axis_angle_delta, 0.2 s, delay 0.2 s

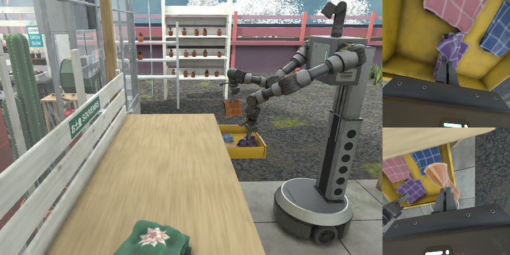R 641 -172 944, 0 0 -100, 1 -100 0, 3. L 566 75 770, 0 -23 -97, 27 -94 22, 3. Base. Camera 1022 1750 1486, -4 -93 -36, -100 4 0

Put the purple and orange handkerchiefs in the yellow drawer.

right position: 0.0 0.0 0.0; gripper: 0.6
left position: 0.0 3.9 -3.0; rotation: -1.00 0.01 0.00 10.8; gripper: 0.4
base: 0.0 0.0 0.0
